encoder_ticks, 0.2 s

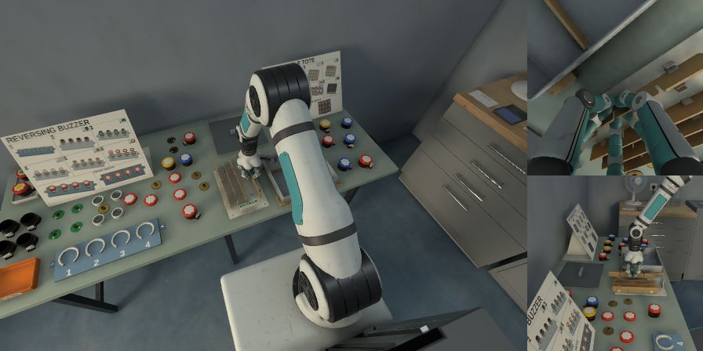R joints -1 52 96 -1 32 -91, 612 13 831, 0 -1 -100, -5 100 -1, 11, tips 0 -13 145, 11 -5 146, 7 11 146, -8 11 146, -11 -5 146. Torso joints 752. Base. Camera 12 163 1687, 54 -19 -82, -33 -95 0
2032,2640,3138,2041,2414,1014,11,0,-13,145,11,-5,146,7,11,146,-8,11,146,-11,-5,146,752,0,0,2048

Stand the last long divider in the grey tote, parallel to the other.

2032,2637,3138,2041,2416,1014,0,0,-12,145,8,-3,144,5,8,144,-5,8,144,-8,-3,144,752,0,0,2048
